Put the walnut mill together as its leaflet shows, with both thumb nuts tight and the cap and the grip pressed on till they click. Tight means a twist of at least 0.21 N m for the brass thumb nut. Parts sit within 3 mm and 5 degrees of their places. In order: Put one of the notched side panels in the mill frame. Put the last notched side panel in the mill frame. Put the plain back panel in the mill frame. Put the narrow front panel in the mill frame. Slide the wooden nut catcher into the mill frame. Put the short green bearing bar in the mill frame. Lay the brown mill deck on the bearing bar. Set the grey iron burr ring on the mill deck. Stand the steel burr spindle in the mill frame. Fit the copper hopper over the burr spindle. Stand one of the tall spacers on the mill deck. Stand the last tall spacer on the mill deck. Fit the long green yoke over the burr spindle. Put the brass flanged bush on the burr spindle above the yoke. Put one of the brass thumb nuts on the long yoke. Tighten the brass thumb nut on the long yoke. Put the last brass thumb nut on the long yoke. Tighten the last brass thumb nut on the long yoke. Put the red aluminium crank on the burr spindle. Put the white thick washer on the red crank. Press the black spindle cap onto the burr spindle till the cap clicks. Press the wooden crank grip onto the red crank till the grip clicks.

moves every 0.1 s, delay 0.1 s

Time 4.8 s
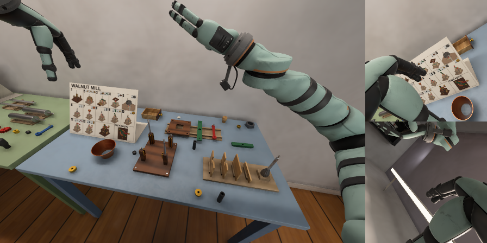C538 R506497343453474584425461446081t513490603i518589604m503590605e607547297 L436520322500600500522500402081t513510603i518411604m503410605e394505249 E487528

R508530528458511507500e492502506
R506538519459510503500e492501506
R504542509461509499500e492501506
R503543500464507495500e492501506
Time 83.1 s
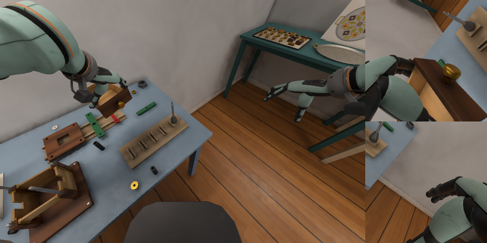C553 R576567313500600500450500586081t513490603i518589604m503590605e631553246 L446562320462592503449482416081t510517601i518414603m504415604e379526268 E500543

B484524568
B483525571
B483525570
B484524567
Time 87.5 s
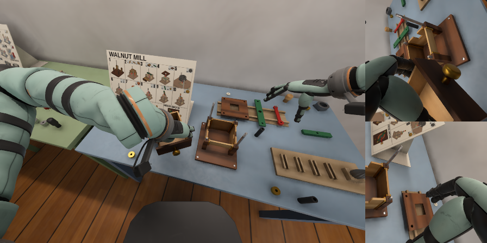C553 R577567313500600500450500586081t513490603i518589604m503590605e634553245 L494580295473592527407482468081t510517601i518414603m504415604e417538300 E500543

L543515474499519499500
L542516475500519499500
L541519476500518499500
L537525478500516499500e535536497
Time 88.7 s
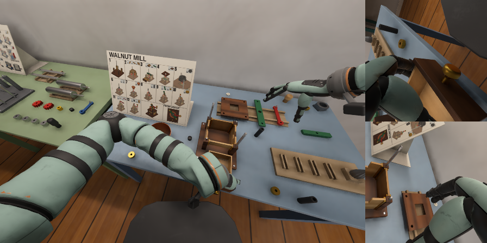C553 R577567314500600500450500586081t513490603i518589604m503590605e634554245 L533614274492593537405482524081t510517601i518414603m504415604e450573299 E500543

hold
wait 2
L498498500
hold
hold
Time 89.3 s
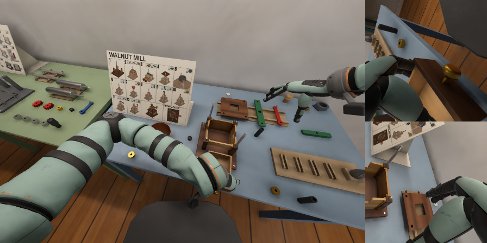C553 R577567314500600500450500586081t513490603i518589604m503590605e634554245 L532615274492593537404483524081t510517601i518414603m504415604e450573300 E500543

hold
L499500505501499500500
L500502512501497500500
L502502516
L503500518501499500500e497503500
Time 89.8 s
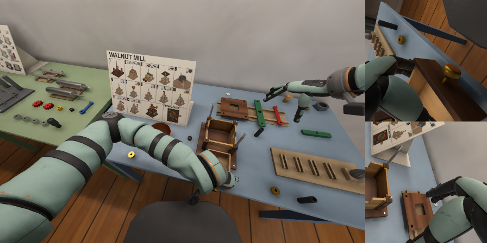C553 R577567314500600500450500586081t513490603i518589604m503590605e634554245 L533616277491592537404482522081t510517601i518414603m504415604e449573300 E500543

L503499519
L504499518
L504499515
L502500512
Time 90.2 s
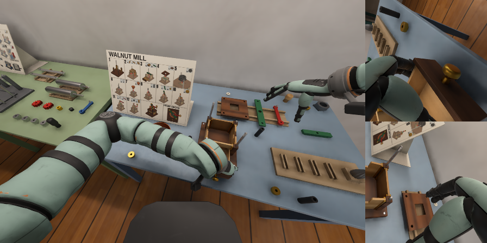C553 R577567313500600500450500586081t513490603i518589604m503590605e634553245 L535616286491592538404482521081t510517601i518414603m504415604e448573300 E500543

L501499507
hold
hold
hold
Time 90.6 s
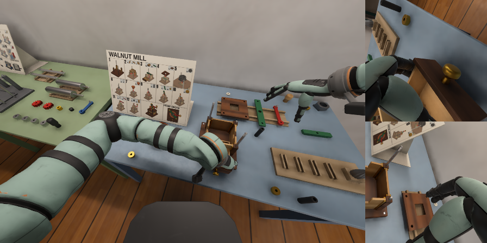C553 R577567313500600500450500586081t513490603i518589604m503590605e634553245 L535616289491592538404482521081t510517601i518414603m504415604e448572300 E500543

hold
L499499499t500495502i500503501m500505500
L499497499t500498501i500501500m500502500
L497490496t500501500i500499500m500499500
L496482492t500501499i500498500m500498500
L495479490t500502498i500497500m500497500
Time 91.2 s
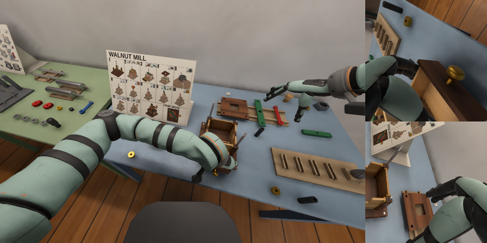C553 R577567313500600500450500586081t513490603i518589604m503590605e634553245 L535614288491592538404482521081t510517600i518414603m504415604e448571300 E500543

L495481491t500504498i500495500m500493500
L497488494t501505496i500489495m500489496
Lt499503498i499492496m500491497
L499498499t501500499i499496497
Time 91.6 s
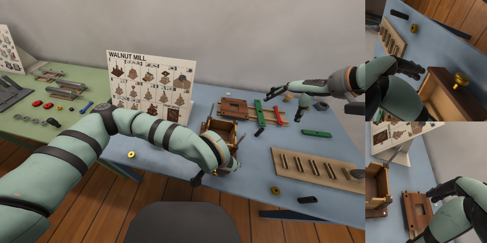C553 R577567313500600500450500586081t513490603i518589604m503590605e634553245 L534607286491592538404482521081t511522597i519405602m504406603e448566302 E500543

Lt502496502
Lt503496502i500498498
L499498498t502498501i500505502m500503502
L498498493498502497500t501494503i500509503m500509504
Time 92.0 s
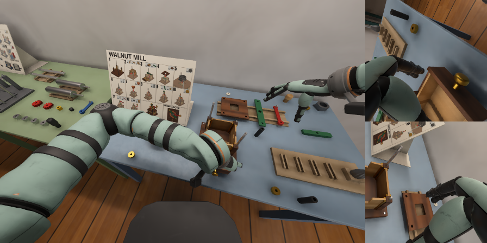C553 R577567313500600500450500586081t513490603i518589604m503590605e634553245 L534607285491592538404482521081t513519599i517406602m504403601e448566302 E500543

L496498488496503494500t500489505m500513504
L495498485496504493500t500489505i500506501m500512502
L495498484497504493500t500489503i500501499m500509500
L496498484496504493500t500491502m500505500
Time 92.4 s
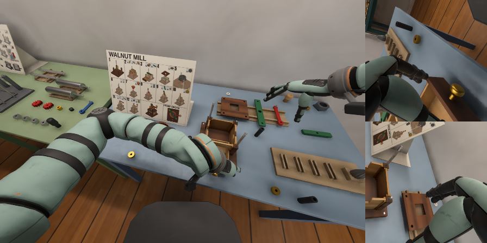C553 R577567313500600500450500586081t513490603i518589604m503590605e634553245 L533607281499594534404490525081t513511603i517418606m504415605e444570301 E500543

L496498486496503493500t500499500
L497498491498502496500t500497500i501497498
L499499496499501499500i501497498
Lt500498500i501493498
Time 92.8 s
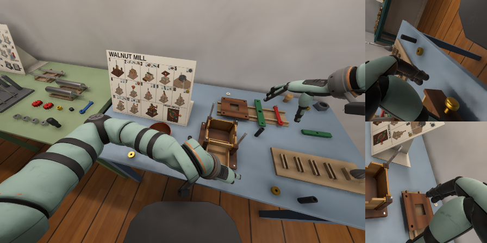C553 R577567313500600500450500586081t513490603i518589604m503590605e634554245 L532607276509595530405500530071t513504604i517421607m504420605e440575299 E500543

Lt500492501i500498499m500503500
L498500499t499500500i500497498m500499500
L497507500500501500500m500499500
L496515501500502500500t500503499i500497498
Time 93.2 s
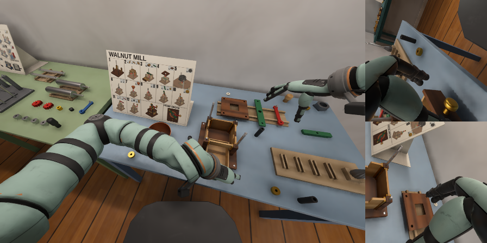C553 R577567313500600500450500586081t513490603i518589604m503590605e634553245 L532608276509595529405500530066t513500605i518421607m504420605e440575299 E500543

L496516504501503499500i500497498
L497513507i500497498
L500507510500501500500i500497498
L502501512t500494501i500496499m500502500
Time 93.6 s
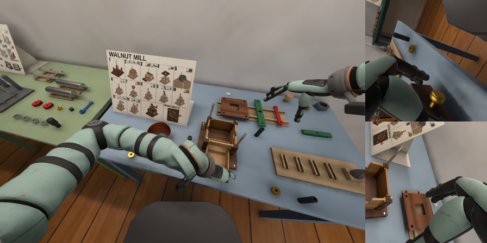C553 R577567313500600500450500586081t513490603i518589604m503590605e634553245 L531614278511595529406500533069t513502604i517421607m504419605e436579297 E500543

L504499516t500500501m499500500
L506499520t500501500i500498498m499500500e501498501
L506498521m500499500
L505498521i500498499
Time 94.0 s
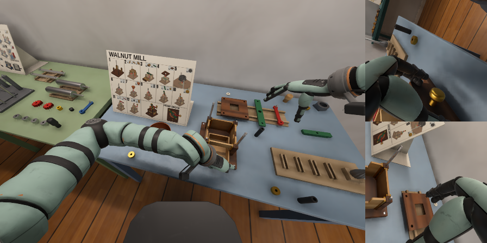C553 R577567314500600500450500586081t513490603i518589604m503590605e634554245 L533615286510595529406500534069t513501605i517420607m503420605e436578297 E500543

L505498520t500497500i500498500m500501500
L504499517t500490501i500504501m500504500
L503499512t500487501i500507501m500505500
L501498508t500492501i500505501m500503500
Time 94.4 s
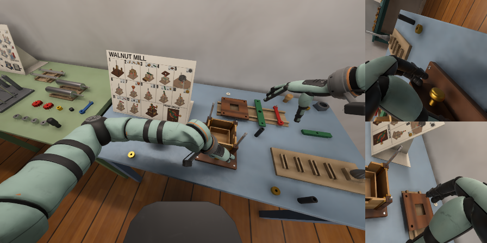C553 R577567313500600500450500586081t513490603i518589604m503590605e634554245 L536615295510595529406500534064t513497605i517420606m503421605e437576298 E500543

L500498503t500499500i500501500m501500500
Lt500504500m500498500
Lt499506500i500499499
L499499499500501500500t499506500i500498499
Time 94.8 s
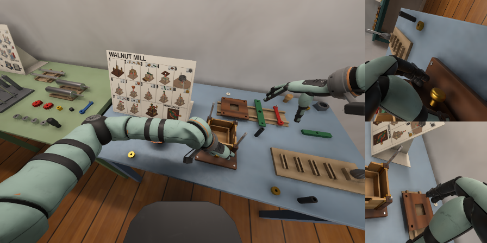C553 R577567313500600500450500586081t513490603i518589604m503590605e634554245 L536615297510595529406500534058t513493605i517423607m504422605e438575299 E500543

Lm500498500
Lt500503499
L499498499t500508499i500495500m500496500
L498498495501499500500t500514497i500491499m500491500
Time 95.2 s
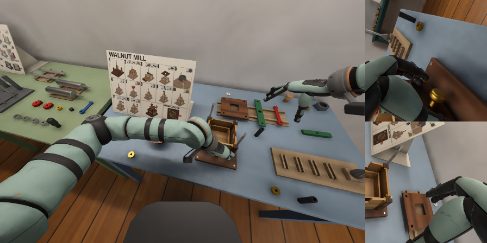C553 R577567313500600500450500586081t513490603i518589604m503590605e634554245 L536615296511595529406500534065t513498605i517421606m504420605e438575299 E500543

L497498492t500517496i500486496m500486498
L497498494t500517493i500484492m500483494
Lt501517491i500482489m500485492
Lt500513492m500487491
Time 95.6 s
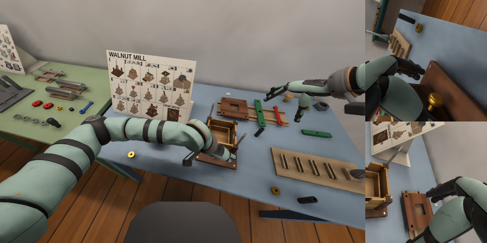C553 R577567313500600500450500586081t513490603i518589604m503590605e634554245 L535615295510595529406500534081t513517601i517406601m503405602e437576299 E500543

Lt498508494
Lt499503497
L500499500m500498499
L501502502500499500500
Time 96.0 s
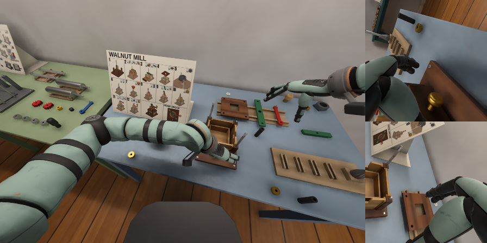C553 R577567313500600500450500586081t513490603i518589604m503590605e634554245 L535615295510595529406500534081t512527594i518395594m503395595e437576298 E500543

L502504504499498500500
L502502506
L501500507
L501499503
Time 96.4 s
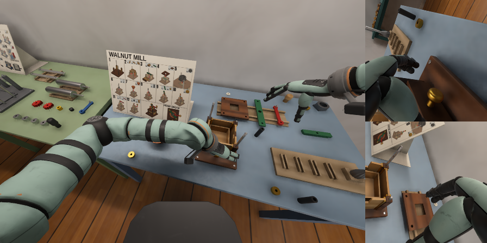C553 R577567313500600500450500586081t513490603i518589604m503590605e634554245 L537616297510595529405500532081t513527593i518395594m503394595e438576298 E500543

L501498500
L502498499
L502499498
L501499498
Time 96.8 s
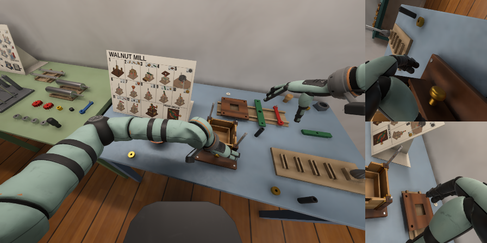C553 R577567313500600500450500586081t513490603i518589604m503590605e634554245 L538616298510595529405500532081t513527593i518395594m503394595e439576298 E500543

hold
L500498499
L499498499
L498498499
L497499498
L497499498
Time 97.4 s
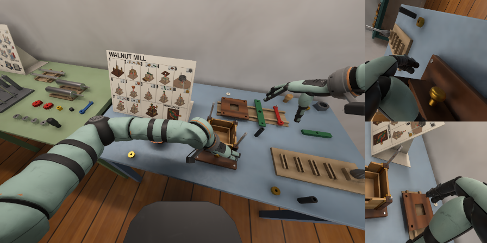C553 R577567313500600500450500586081t513490603i518589604m503590605e634554245 L538616298510595529405500532081t513527593i518395594m503394595e439576298 E500543

hold
hold
L499498499
L498495497
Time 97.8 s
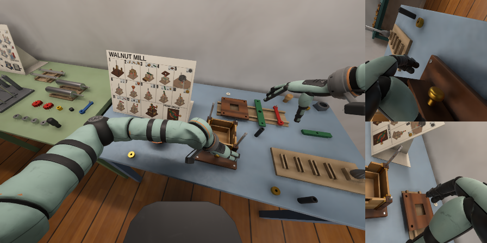C553 R577567313500600500450500586081t513490603i518589604m503590605e634554245 L537616297510595529405500532081t513527593i518395594m503394595e439576298 E500543

L498493494
L498492492
L497492493
L498495496
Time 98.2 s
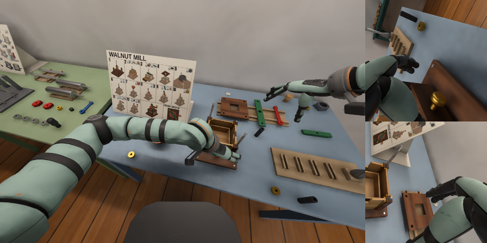C553 R577567313500600500450500586081t513490603i518589604m503590605e634554245 L537614295510595529405500532081t513527593i518395594m503394595e439575299 E500543

hold
hold
hold
Re501492497
Re504475488
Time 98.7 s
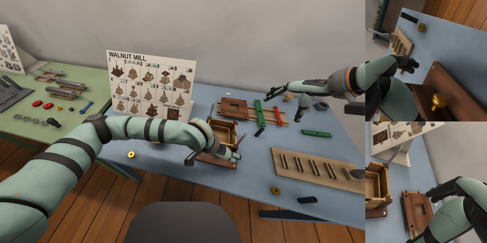C553 R577567313500600500450500586081t513490603i518589604m503590605e634554245 L537613295510595529405500532081t513527593i518395594m503394595e439575299 E500543

Re503464486
Re500460485
Re497460486
Re495466489
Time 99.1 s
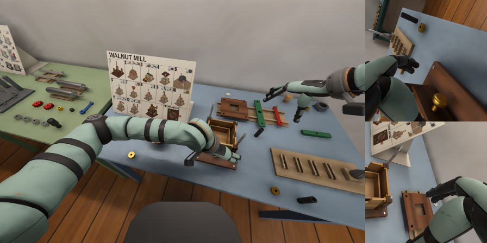C553 R577567314500600500450500586081t513490603i518589604m503590605e635539239 L536614295510595529405500532081t513527593i518395594m503394595e439575299 E500543

Re496480494
L499498499
hold
hold
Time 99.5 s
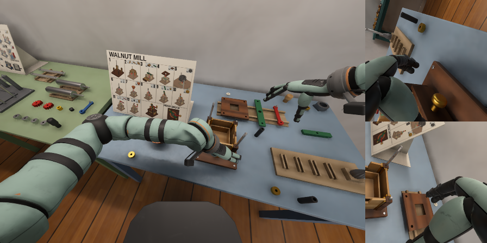C553 R577567314500600500450500586081t513490603i518589604m503590605e634530236 L537613295510595529405500532081t513527593i518395594m503394595e439575299 E500543

R515508499500503500500t500503501i500497501m500497500 L499489499
R531517501500507500500t500509501i500491501m500491500 L497479500
R540522503500510500500t500512501i500489501m500488500 L490473507498500500500
R543524505500511499500t500512500i500488500m500488500 L479471514497500501500
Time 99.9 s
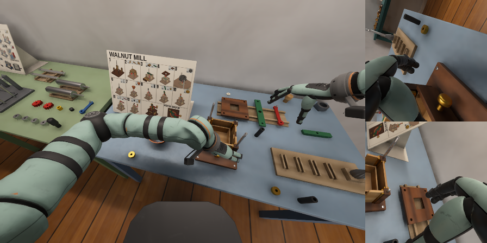C553 R584571314500600500454500589081t513492604i518586605m503587605e636540234 L536609295510595529405500532081t513527593i518395594m503394595e439572300 E500543

R543524505500511499500t500511500i500489500m500488500 L469473520496500502500e472481502
R543524505500511499500t500512500i500489500m500488500 L463477524494500502500
R544525505500511499500t500503500i500499500m500498500 L461478526493500502500
R544525505500511499500t500507500i500497500m500499500 L461479527494500502500
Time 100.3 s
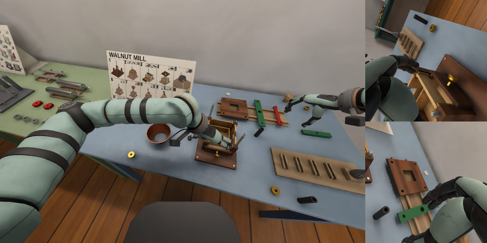C553 R603582317499600500469499595052t513507605i518571606m503572605e636553228 L524598303508597523405500532081t513527593i517395594m503394595e427563301 E500543

R545525505500511499500t500501500i500498500m500498500 L462479526494501502500
R545525506500511499500t500504500i500495500m500495500 L462478526494500503500
R544525506500511499500t500503500i500495500m500495500 L462479526494500503500
R544525505500511499500t500502500i500499500m500499500 L461479526494500502500
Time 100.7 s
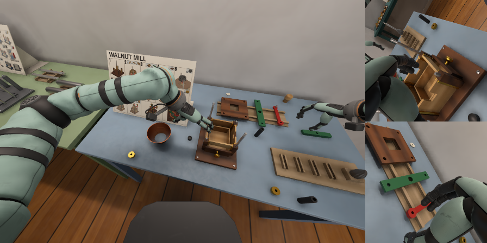C553 R623594320499600500485500599045t513511605i518568606m504569605e636561225 L508589315505599514405501532081t513527593i517395594m503394595e415556299 E500543

R544524505500511499500t500506499i500496499m500498499 L461478527494500502500
R544524505500511499500t500501500i500499500m500499500e496517511 L462479526494500503500
R544525506500511498500t500504500i500496500m500498500 L465481523494500503500
R543524506501511498500t500499500i500501500 L471484519495500502500
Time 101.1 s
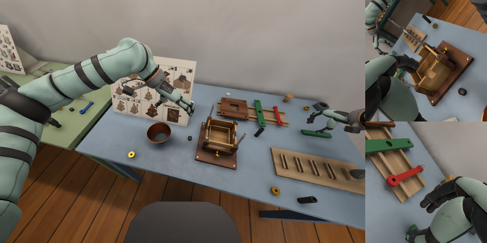C553 R643605322499600499501501600037t513515604i518564605m504566605e634568227 L491580326502600505405501532081t513527593i517395594m503394595e408549297 E500543

R541522505501510499500t500499500 L483491510
R535519504500509499500 L494496502
R520510502
R506501500 L499499499
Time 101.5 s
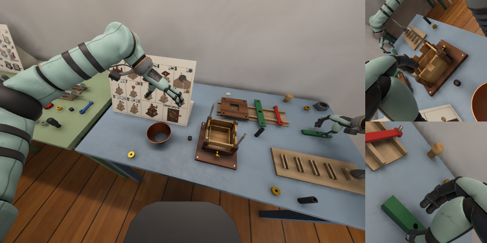C553 R660616325499600500516501599037t513515604i518565605m504565605e632573234 L483576331501600500405501533081t513527593i517395594m503394595e407546296 E500543

hold
R499498499
hold
hold
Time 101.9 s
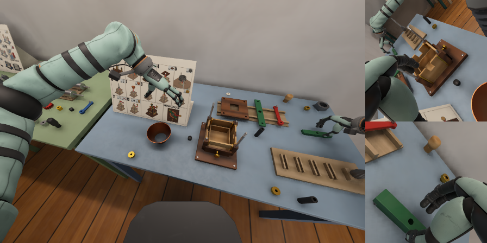C553 R662617325500600500517500599038t513515604i518565605m504565605e632573235 L483576331501600500405500532081t513527593i517395594m503394595e407546296 E500543

hold
R498498500
hold
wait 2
R499504498501501500500
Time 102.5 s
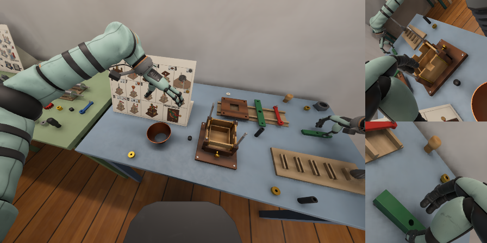C553 R662617325500600500517500599038t513515604i518565605m504565605e632574235 L483576331501600500405500532081t513527593i517395594m503394595e407546296 E500543

R498510498
R498513498
R499512499
R499507499
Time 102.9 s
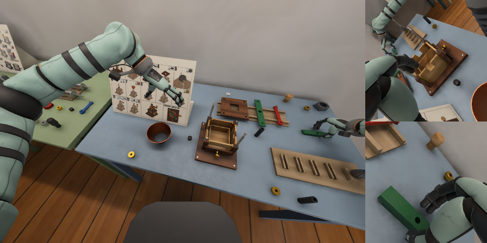C553 R662621325500600500518500598038t513514604i518565605m504565605e631576234 L483576331501600500405500532081t513527593i517395594m503394595e407546296 E500543

hold
hold
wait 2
Rt501506500i500497500m500496500
Rt500505501i502497501m499497501
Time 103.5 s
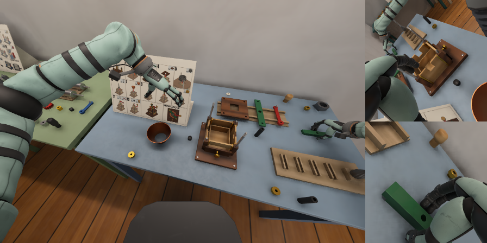C553 R662624325500600500518500598038t513514604i518565605m504565605e631577235 L483576331501600500405500532081t513527593i517395594m503394595e407546296 E500543

Rt500505501m499497501
Rt500506501i501497501m499497501
Rt500507500m500497501
Rt501508499i500497500m500496500
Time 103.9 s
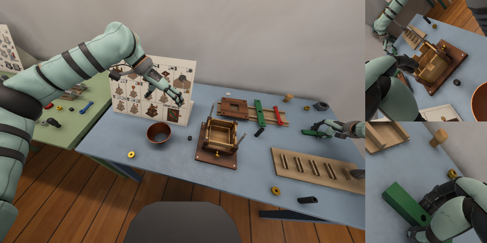C553 R662624325500600500518500598029t513520605i519562606m503561606e630577235 L483576331501600500405500532081t513527593i517395594m503394595e407546296 E500543

Rt501508499i500497500m500496499
Rt501509498i500497500m500495499
Rt500509498i500497500m501495499
Rt499509498
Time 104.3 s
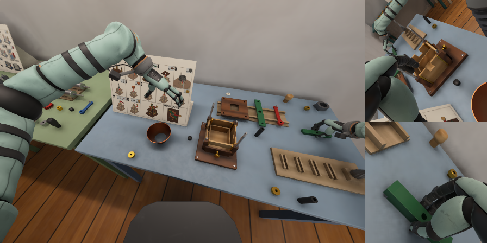C553 R662624325500600500518500598019t514527605i519559606m503558606e631577235 L483576331501600500405500532081t513527593i517395594m503394595e407546296 E500543

Rt499510498i499497500
hold
hold
Re504488501
Re509474500
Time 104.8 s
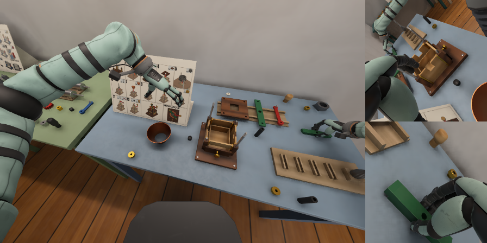C553 R662624325500600500518500598018t513528605i519559607m503558607e631577235 L483576331501600500405500532081t513527593i517395594m503394595e407546296 E500543

Re510469502
Re508469505
Re505471506
R499499498e503474508
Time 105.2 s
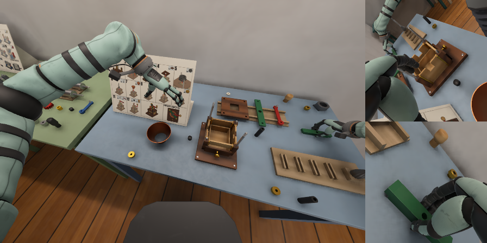C553 R662623325500600500518500598018t513528605i519559607m503558607e635564235 L483576331501600500405500532081t513527593i517395594m503394595e407546296 E500543

Re502477510
hold
hold
hold
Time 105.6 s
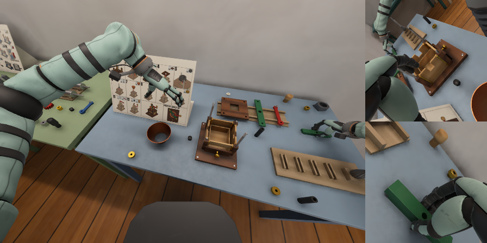C553 R662623325500600501518499598018t513529605i519559607m503559607e636554237 L483577331501600500405500532081t513527593i517395594m503394595e407546296 E500543

R499497498
R499489498
R495479499500500501500
R479475497
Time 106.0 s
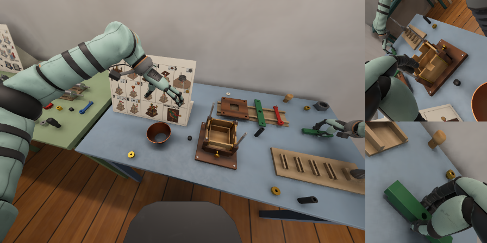C553 R661621325500600501518499598018t513529605i519559607m503559607e636553237 L483576331500600500405500532081t513527593i517395594m503394595e406546296 E500543

R462477496
R452480495500501500500
R448483494
R447484494
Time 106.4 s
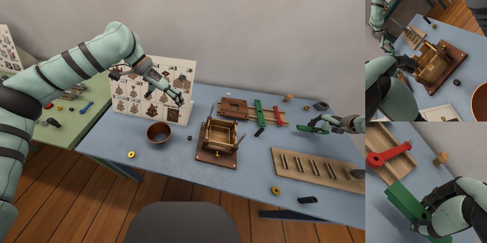C553 R645612324500600500519500598018t513529605i519559607m503559607e635538235 L483576331501600500405500532081t513527593i517395594m503394595e407546296 E500543

R447484495
R447484495500501501500
R447483495
R447483495
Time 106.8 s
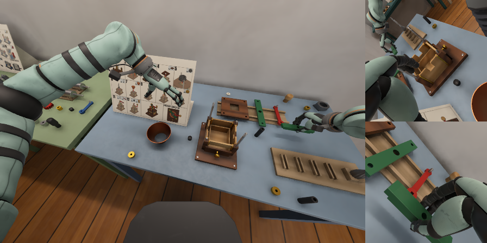C553 R622607322500600500520500598018t513529605i519559607m503559607e633528235 L483576331500600500405500532081t513527593i517395594m503394595e407546296 E500543

R447483495500501500500
R448483495
R449484496e505533514
R449484496500500501500
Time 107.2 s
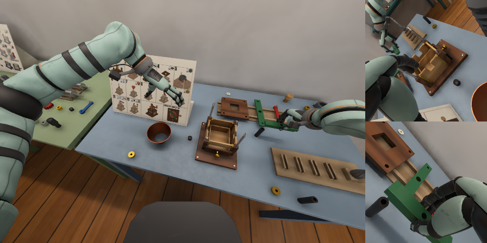C553 R602601320500600500522500598018t513529605i519559607m503559607e634533237 L483576331501600500405500532081t513527593i517395594m503394595e407546296 E500543

R448484495
R448485495500501500500
R448484495
R448484495
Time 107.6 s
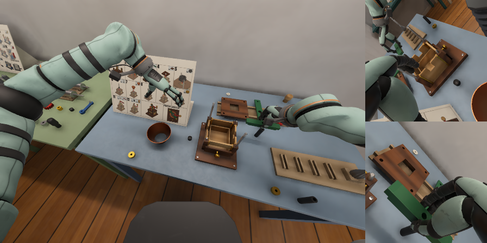C553 R580595319499600500522500597018t513529605i519559607m503559607e633548249 L483577331500600500405500532081t513527593i517395594m503394595e407546296 E500543

R449484495500501500500
R448485495
R449489496
R455504496
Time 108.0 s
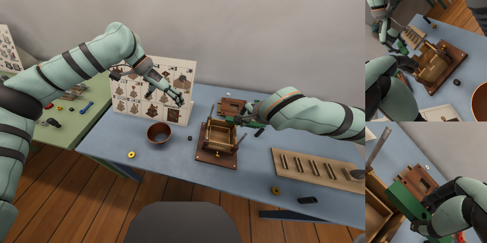C553 R557589317500600500524500597018t513529605i519559607m503559607e622554271 L483577331500600500405500532081t513527593i517395594m503394595e407546296 E500543

R465519496500501500500
R480524497
R493521498e493524501
R499511498
